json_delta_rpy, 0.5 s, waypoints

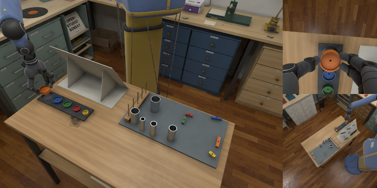R 367 -758 82, 0 1 -100, -73 69 0, 48, tips 0 -36 176, 15 34 178, -15 36 178. Base. Camera 1317 -474 853, -68 22 -70, 28 96 3

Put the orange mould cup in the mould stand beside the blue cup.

{"arm": {"position": {"x": -1.5, "y": -1.4, "z": -19.0}, "rotation": {"roll": -0.3, "pitch": -0.2, "yaw": 0.0}, "grip": 0.22, "thumb": {"thumb_x": 0.0, "thumb_y": 24.4, "thumb_z": -7.3}, "index": {"index_x": 0.0, "index_y": -18.5, "index_z": -4.5}, "middle": {"middle_x": 0.0, "middle_y": -19.4, "middle_z": -4.6}}}
